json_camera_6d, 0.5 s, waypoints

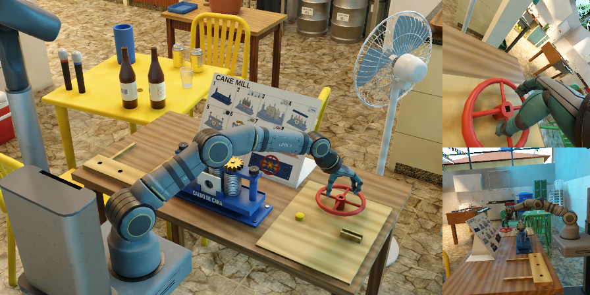R 366 134 1548, 0 85 52, 98 -11 18, 72, tips 13 -3 104, 18 82 106, 3 82 105. Base. Camera 985, 0 -85 -52
{"arm": {"position": [0.366, 0.134, 1.548], "rotation": [-0.213, -0.509, 0.834, 0.977, -0.113, 0.180], "gripper": 0.072, "thumb": [0.013, -0.003, 0.104], "index": [0.018, 0.082, 0.106], "middle": [0.003, 0.082, 0.105]}, "base": [0.000, 0.000, 0.000]}

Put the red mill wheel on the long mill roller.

{"arm": {"position": [0.366, 0.161, 1.565], "rotation": [-0.230, -0.508, 0.830, 0.973, -0.122, 0.194], "gripper": 0.043, "thumb": [0.013, 0.012, 0.104], "index": [0.018, 0.067, 0.106], "middle": [0.003, 0.065, 0.105]}, "base": [0.000, 0.000, 0.000]}
